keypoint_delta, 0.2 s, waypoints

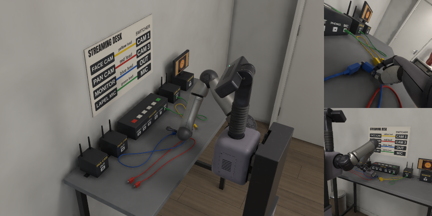R 131 1154 1457, -15 89 43, 58 -28 77, 0, tips 19 41 102, 18 56 106, 4 34 54, -8 32 49. Base. Camera 1164, 0 56 83, 100 0 0

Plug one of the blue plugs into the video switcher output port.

R500500500t500504499i500495499m500500500r500500500 B500500500
